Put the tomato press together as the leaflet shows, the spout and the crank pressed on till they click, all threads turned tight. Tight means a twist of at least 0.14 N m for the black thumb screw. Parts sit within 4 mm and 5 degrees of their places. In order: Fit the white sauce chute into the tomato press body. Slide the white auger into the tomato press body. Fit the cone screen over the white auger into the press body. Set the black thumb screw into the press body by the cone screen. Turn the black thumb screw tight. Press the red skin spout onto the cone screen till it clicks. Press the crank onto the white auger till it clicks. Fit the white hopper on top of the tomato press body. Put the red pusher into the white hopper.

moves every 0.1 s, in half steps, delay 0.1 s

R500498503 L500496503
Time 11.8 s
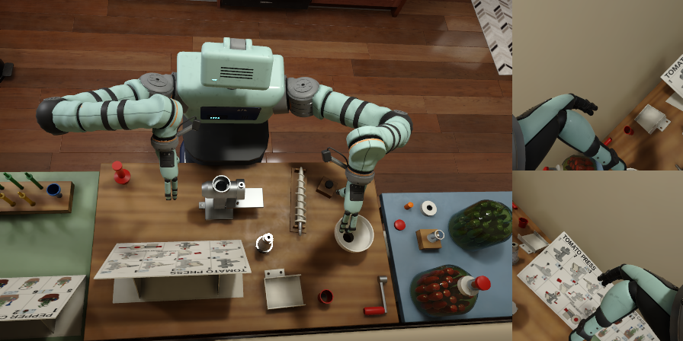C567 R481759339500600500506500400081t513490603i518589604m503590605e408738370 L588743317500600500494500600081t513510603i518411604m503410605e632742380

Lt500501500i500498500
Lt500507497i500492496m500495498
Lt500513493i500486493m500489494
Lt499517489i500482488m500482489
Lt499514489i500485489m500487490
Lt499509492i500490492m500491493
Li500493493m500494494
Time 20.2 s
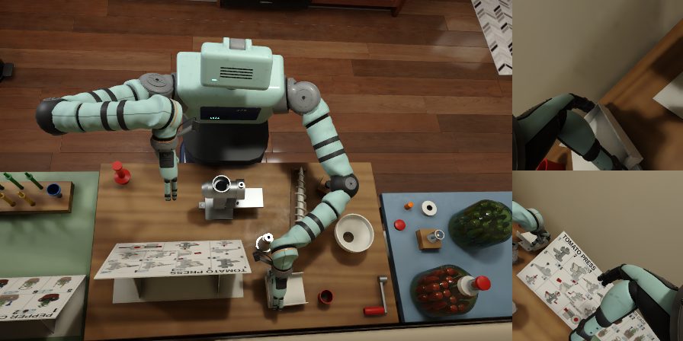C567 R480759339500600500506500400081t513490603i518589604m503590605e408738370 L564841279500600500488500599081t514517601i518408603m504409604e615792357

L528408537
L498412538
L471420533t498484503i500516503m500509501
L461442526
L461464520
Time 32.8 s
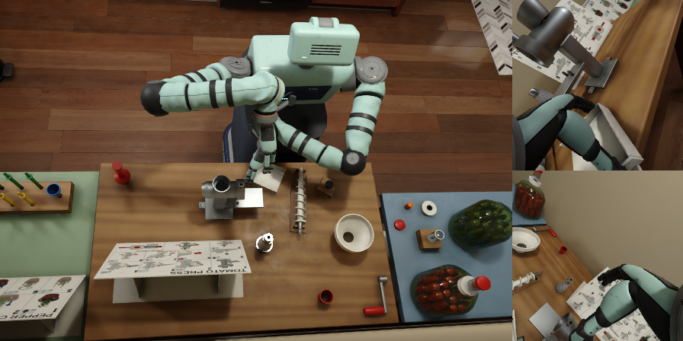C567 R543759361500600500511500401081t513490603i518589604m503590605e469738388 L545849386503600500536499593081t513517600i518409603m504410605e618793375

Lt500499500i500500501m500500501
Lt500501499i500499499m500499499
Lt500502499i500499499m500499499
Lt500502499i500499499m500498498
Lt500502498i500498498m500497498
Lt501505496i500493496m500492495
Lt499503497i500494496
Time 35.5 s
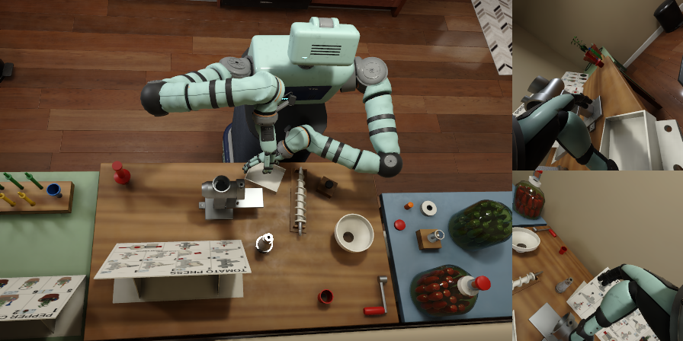C567 R543759361500600500511500401081t513490603i518589604m503590605e469738388 L550839385485597483594519529081t513527593i518395594m504395595e646789373

L517500498491536503500e532466502
L516498496491536503500e527464502
L514498497493536504500e521458502
L514498497493536504500
L514498497493536504500
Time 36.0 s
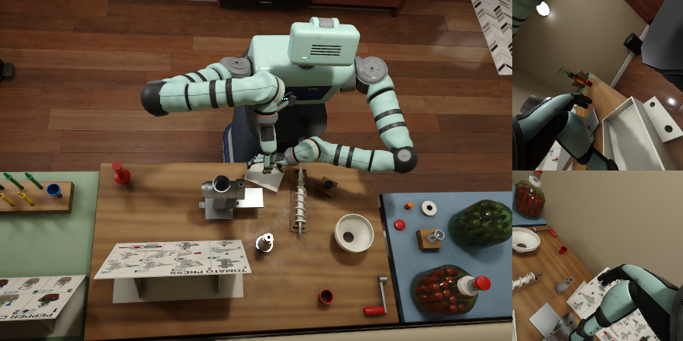C567 R543759361500600500511500401081t513490603i518589604m503590605e469738388 L554839383475595482597523489081t513527593i518395594m504395595e655777374

L516500496491536503500
L516498496491536503500
L514496497493536504500
L514496497493536504500
L516498499491534503500
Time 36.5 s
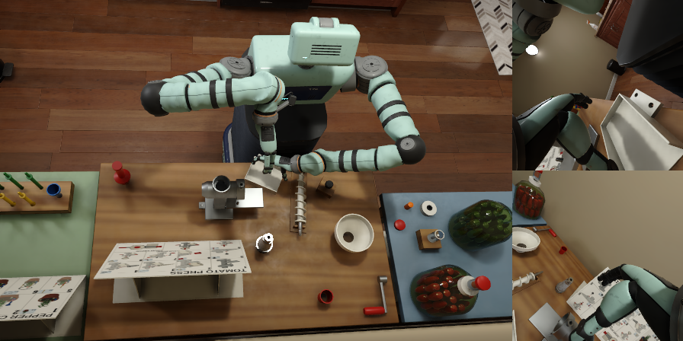C567 R543759361500600500511500401081t513490603i518589604m503590605e469738388 L558839382466593484588525458081t513527593i518395594m504395595e652763374

L516498499493534501500
L514496497493536501500
L516496496491536503500
L516498496493536504500
L516498496493536504500
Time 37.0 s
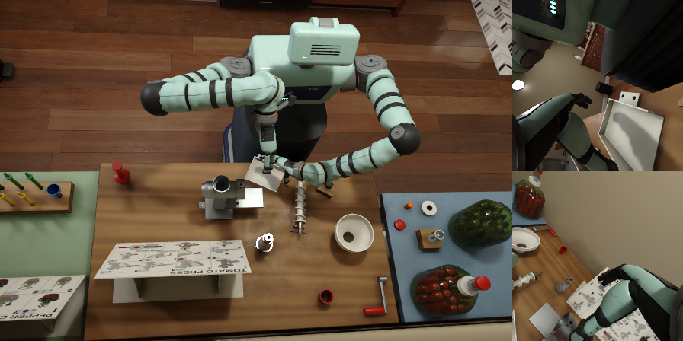C567 R542759361500600500511500401081t513490603i518589604m503590605e469738388 L562839380459591490567522430081t513527593i518395594m504395595e642750375

L516496496491536503500
L514496497491536503500
L513496496491534503500
L514496495491534503500
L514496497491536503500
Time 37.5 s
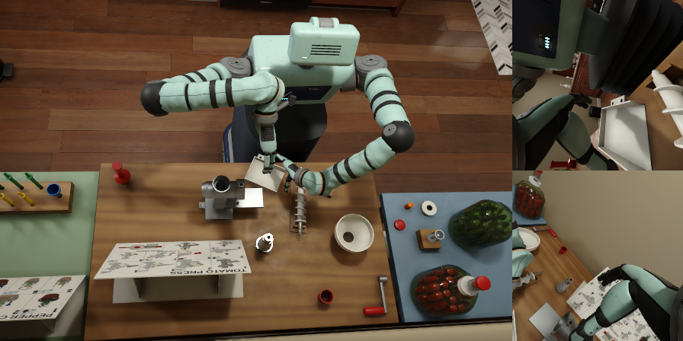C567 R543759361500600500511500401081t513490603i518589604m503590605e469738388 L565839379454589498539518410081t513527593i518395594m504395595e636748375

L514494497491536503500
L513492496491536503500
L513492496490536504500
L511490497490534504500
L509492497493534504500
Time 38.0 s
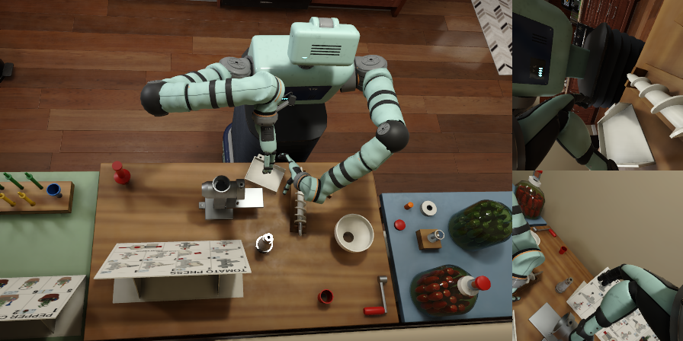C567 R542759361500600500511500401081t513490603i518589604m503590605e469738388 L569838378452587507505510401081t513527593i518395594m504395595e631747376

L506496500493536504500
L501502501491534503500
L497506503491532503500
L496506504493526501500e467508501
L497504503496520501500
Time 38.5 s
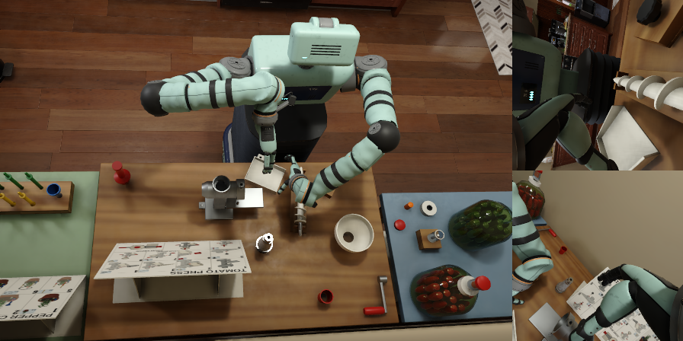C567 R542759361500600500511500401081t513490603i518589604m503590605e469738388 L569839378453587517471502404081t513527593i518395594m504395595e624749376

L500502503496514501500
hold
L500498503499502501500
hold
L501498501500502500500
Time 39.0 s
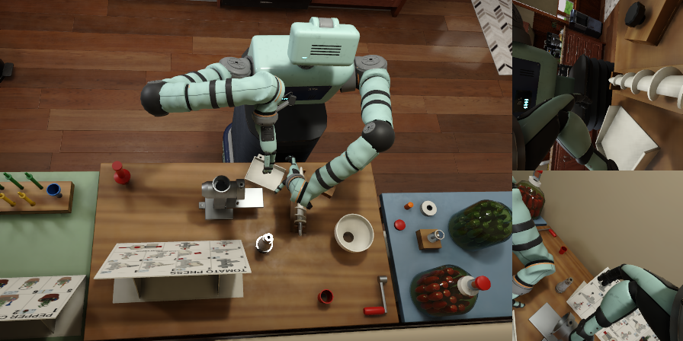C567 R543759361500600500511500401081t513490603i518589604m503590605e469738388 L568839378453586518464500407081t513527593i518395594m504395595e622749376

hold
hold
L501498504499502501500
hold
hold
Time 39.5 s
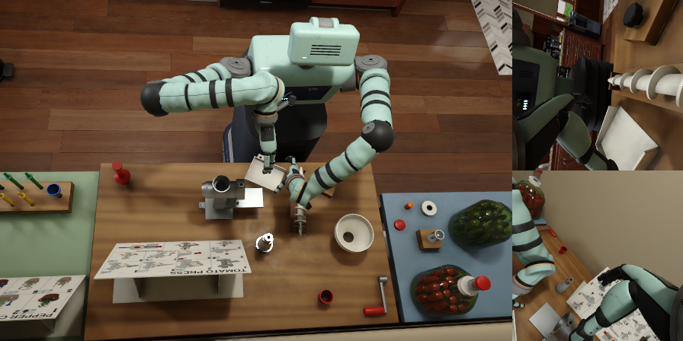C567 R543759361500600500511500401081t513490603i518589604m503590605e469738388 L568840378453586519462500407081t513527593i518395594m504395595e622749376

hold
L490516504
L481534507
L481538510
L481532510499498499500e492542491
L486526508e500540492
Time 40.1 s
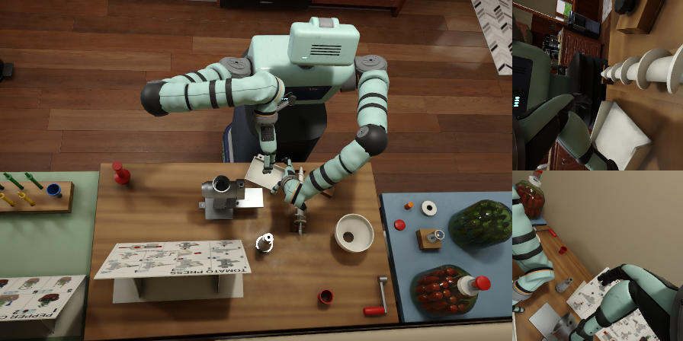C567 R542759361500600500511500401081t513490603i518589604m503590605e469738388 L564847379454587519462500407081t513527593i518395594m504395595e618757374

L493518507500500500500e500530494
L497508506e499520496
hold
hold
Lt500498502i500504503m500502502
